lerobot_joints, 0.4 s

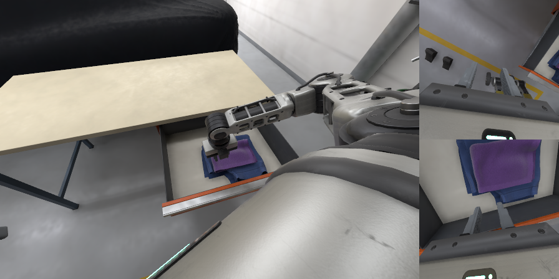R joints 52 59 -86 120 51 -84 85, 329 -263 203, 5 -18 -98, -34 -93 15, 34. L joints 113 79 -113 137 80 -77 55, 349 277 394, 26 -2 -97, -7 -100 0, 50. Torso joints 448. Base. Head -36 52. Camera 101 -44 705, 51 -36 -78, -58 -81 0
{"right_j1.pos": 52.1, "right_j2.pos": 59.3, "right_j3.pos": -85.8, "right_j4.pos": 120.5, "right_j5.pos": 51.4, "right_j6.pos": -83.9, "right_j7.pos": 85.1, "right_grip.pos": 31, "left_j1.pos": 112.5, "left_j2.pos": 79.0, "left_j3.pos": -113.0, "left_j4.pos": 137.0, "left_j5.pos": 79.9, "left_j6.pos": -77.5, "left_j7.pos": 54.9, "left_grip.pos": 46, "t1.pos": 448.0, "forward.pos": 0.0, "left.pos": 0.0, "turn_left.pos": 0.0, "pan.pos": -35.5, "tilt.pos": 51.6}

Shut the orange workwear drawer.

{"right_j1.pos": 47.2, "right_j2.pos": 67.8, "right_j3.pos": -86.9, "right_j4.pos": 131.6, "right_j5.pos": 44.5, "right_j6.pos": -78.5, "right_j7.pos": 89.9, "right_grip.pos": 28, "left_j1.pos": 112.5, "left_j2.pos": 78.9, "left_j3.pos": -113.1, "left_j4.pos": 136.9, "left_j5.pos": 79.9, "left_j6.pos": -77.4, "left_j7.pos": 55.0, "left_grip.pos": 46, "t1.pos": 448.1, "forward.pos": -0.2, "left.pos": 0.0, "turn_left.pos": 0.0, "pan.pos": -35.5, "tilt.pos": 51.6}
